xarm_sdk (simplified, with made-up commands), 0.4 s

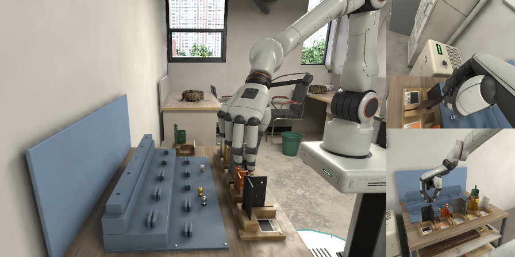R 520 286 118, 5 5 -100, 57 82 7, 0, tips 21 55 176, 34 80 178, 8 74 177, -14 60 80, -31 60 72. Base. Camera 675 801 359, -3 -96 -29, -100 4 0
arm.set_servo_cartesian([519.9, 286.2, 118.3, 176.3, 0.6, 145.0])
arm.set_gripper_position(3)
arm.move_thumb(21.5, 55.3, 175.6)
arm.move_index(33.7, 79.7, 177.7)
arm.move_middle(8.2, 74.4, 176.9)
arm.move_ring(-14.1, 60.4, 79.7)
arm.move_little(-31.2, 59.7, 72.5)
base.move(0.0, 0.0, 0.0)

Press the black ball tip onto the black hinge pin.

arm.set_servo_cartesian([519.9, 285.9, 108.1, 176.2, 0.6, 145.0])
arm.set_gripper_position(0)
arm.move_thumb(22.5, 67.5, 171.2)
arm.move_index(32.5, 71.3, 174.7)
arm.move_middle(8.1, 70.6, 175.3)
arm.move_ring(-14.2, 60.8, 79.2)
arm.move_little(-30.7, 59.7, 72.5)
